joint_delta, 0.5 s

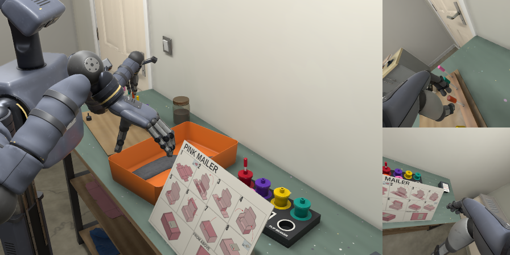R joints 89 54 -50 122 -99 100 -132, 459 -200 1321, 0 0 -100, 97 26 0, 96, tips 15 -12 123, 21 106 124, 4 106 125, -13 107 122, -28 104 102. L joints -21 42 87 75 -7 -92 53, -19 828 1025, 0 0 -100, 73 -68 0, 23, tips 15 -28 125, 24 -65 125, 7 -66 125, -10 -40 66, -22 -39 60. Torso joints 833. Base. Camera 792 -974 1783, -24 86 -44, 96 26 -2

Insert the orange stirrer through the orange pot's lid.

L504493495493497513505483t500491500i500509500m500508500r500500500l500500500 B500500500
